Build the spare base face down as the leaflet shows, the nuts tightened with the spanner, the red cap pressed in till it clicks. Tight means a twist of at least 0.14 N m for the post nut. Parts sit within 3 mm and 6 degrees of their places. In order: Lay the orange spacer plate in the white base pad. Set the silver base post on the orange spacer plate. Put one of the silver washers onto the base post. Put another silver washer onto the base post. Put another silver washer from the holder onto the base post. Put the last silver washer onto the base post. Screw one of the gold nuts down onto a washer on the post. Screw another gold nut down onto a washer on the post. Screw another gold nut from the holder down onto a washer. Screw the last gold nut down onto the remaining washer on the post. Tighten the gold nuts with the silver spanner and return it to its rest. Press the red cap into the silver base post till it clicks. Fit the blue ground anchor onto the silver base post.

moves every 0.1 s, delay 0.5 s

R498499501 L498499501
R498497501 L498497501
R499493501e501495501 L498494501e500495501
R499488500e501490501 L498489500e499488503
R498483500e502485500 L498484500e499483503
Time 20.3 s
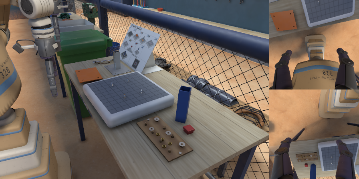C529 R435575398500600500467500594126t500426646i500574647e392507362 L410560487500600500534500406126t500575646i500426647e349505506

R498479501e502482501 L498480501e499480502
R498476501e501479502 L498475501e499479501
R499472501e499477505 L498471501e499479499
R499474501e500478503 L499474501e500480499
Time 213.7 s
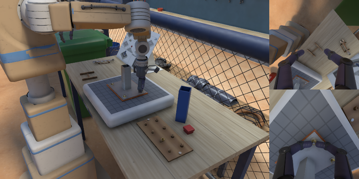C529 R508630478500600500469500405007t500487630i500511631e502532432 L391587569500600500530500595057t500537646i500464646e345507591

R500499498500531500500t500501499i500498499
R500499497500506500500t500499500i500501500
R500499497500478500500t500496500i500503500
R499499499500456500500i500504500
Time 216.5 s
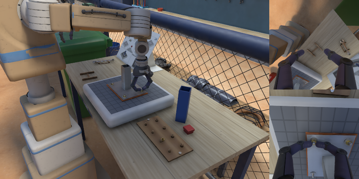C529 R508630478500600500409500459007t500487630i500511631e502536431 L391587569500600500530500595057t500537646i500464646e345507591

Rt500503499i500496498
R499499498500494500500t500499500i500499500
R499499498500475500500t500498500i500502500
R499499498500456500500t500496500i500504500
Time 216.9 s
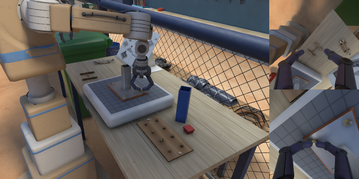C529 R509630478500600500400500508007t500488630i500511631e502538431 L391587569500600500530500595057t500537646i500464646e345507591

R500499499501447500500
R499499499500444500500
R499498499500445500500
R499498500500445500500
R499498499500445500500
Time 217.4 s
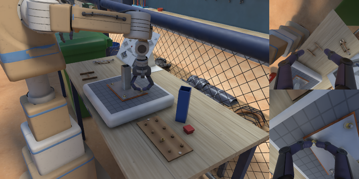C529 R509630478500600499401500484009t500486630i500512631e502536431 L391587569500600500530500595057t500537646i500464646e345507591

R499499498500445500500t500507500i500495500e499488507
R500499499500445500500
R500498499500449500500i500495500
R499499498500469500500t500500499i500499499
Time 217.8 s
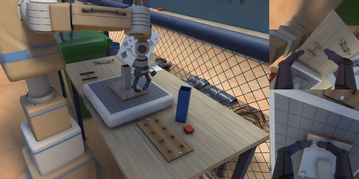C529 R509630478500600500437500423015t500484630i500515631e502534432 L391587569500600500530500595057t500537646i500464646e345507591

R499500497500493500500t500501497i500496497
R499499498500521500500t500503497i500493496
R499499499501543500500t500505497i500492496
R500499499501553500500
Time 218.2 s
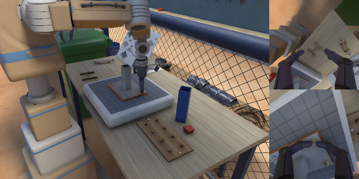C529 R509630478500600500514500401009t500487631i500513631e502529434 L391587569500600500530500595057t500537646i500464646e345507591

R500499498500555500500t500506497
R500499498500554500500
R500499498500555500500
R500499498500556500500
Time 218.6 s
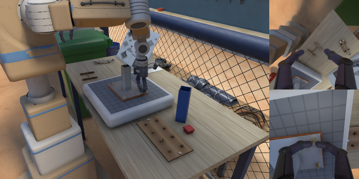C529 R508630478500600499528499404008t500487630i500511630e502528434 L391587569500600500530500595057t500537646i500464646e345507591

R500499498500556500500
R500499498500555500500e499506501
R500499497500551500500t500504498i500494497
R500499497500531500500t500501499i500498499
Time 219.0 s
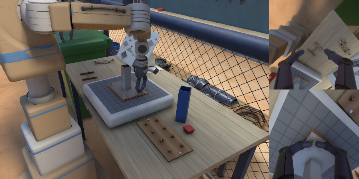C529 R508630478500600500441500419007t500487630i500511631e502534431 L391587569500600500530500595057t500537646i500464646e345507591

R500499497500506500500t500499500i500501500
R500499498500478500500t500496500i500503500
R499499499500456500500i500503500
R499499500500447500500i500503500
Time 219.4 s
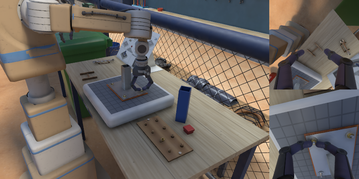C529 R508630478500600500402500479007t500487630i500511631e502537431 L391587569500600500530500595057t500537646i500464646e345507591

R499499499500445500500
R499498499500445500500
R499498499500444500500
R499498499500445500500
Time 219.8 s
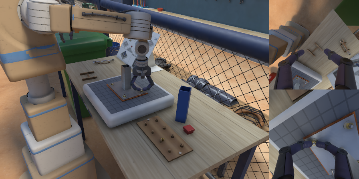C529 R509630478500600500400500492009t500486630i500512631e502537430 L391587569500600500530500595057t500537646i500464646e345507591

R499499499500446500500t500507500i500495500e498487507
R499499499500446500500
R499498499500450500500i500495500
R499499498500468500500t500500499i500499499
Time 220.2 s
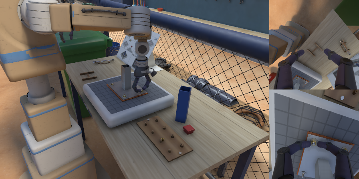C529 R509630478500600500437500422015t500484630i500515631e502534432 L391587569500600500530500595057t500537646i500464646e345507591

R500499498500494500500t500501497i500496497
R500499498500522500500t500503497i500493496
R500499499500543500500t500505496i500492495
R499499499501553500500
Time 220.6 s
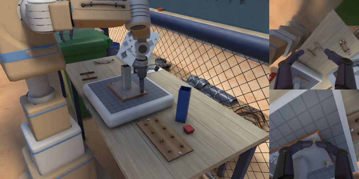C529 R509630478500600500514500401009t500487631i500513631e502528434 L391587569500600500530500595057t500537646i500464646e345507591

R499499498501554500500t500506497i500492496
R499499498500555500500
R500499498500555500500
R500499498500556500500
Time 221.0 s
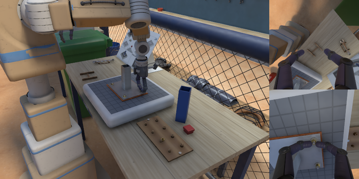C529 R509630478500600500528499404008t500487630i500511631e502528434 L391587569500600500530500595057t500537646i500464646e345507591

R500499498500555500500
R500499498500555500500
R500499498500552500500t500504498i500494497
R500499498500532500500t500501499i500498499
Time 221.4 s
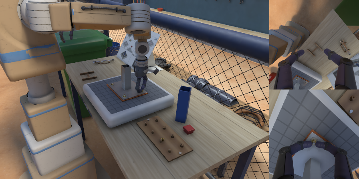C529 R508630478500600500450500413007t500487630i500511630e502533432 L391587569500600500530500595057t500537646i500464646e345507591

R500499497500506500500t500499500i500501500
R500499498500478500500t500496500i500503500e500494503
R499499499500456500500i500503500
R499499499500447500500i500503500
